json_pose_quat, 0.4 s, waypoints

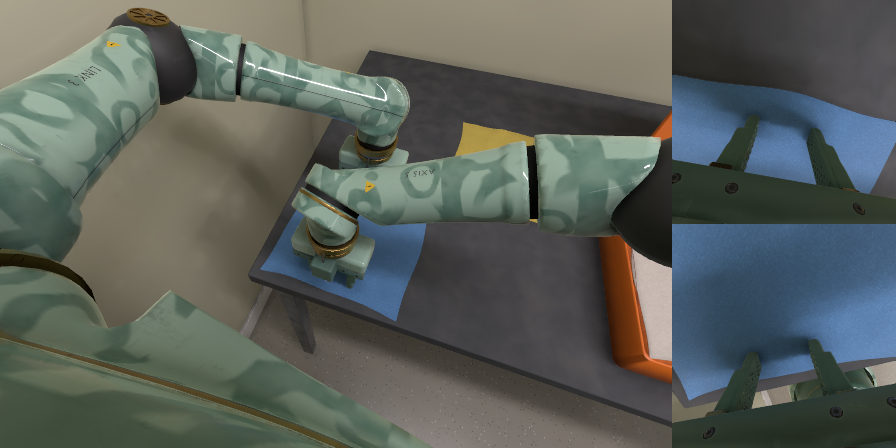R 335 141 16, 0 0 -100, 11 -99 0, 52. L 518 163 15, 0 0 -100, 11 -99 0, 52. Base. Head 29 57. Camera 146 33 514, 47 26 -84, 48 -88 0
{"right": {"position": [0.335, 0.141, 0.016], "rotation": [0.000, 0.998, 0.056, 0.001], "gripper": 0.052}, "left": {"position": [0.518, 0.163, 0.015], "rotation": [0.001, -0.999, -0.054, 0.001], "gripper": 0.052}, "base": [0.000, 0.000, 0.000], "head": [0.499, 1.000]}

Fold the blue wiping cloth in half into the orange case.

{"right": {"position": [0.334, 0.141, 0.011]}, "left": {"position": [0.518, 0.164, 0.010]}, "head": [0.498, 1.000]}
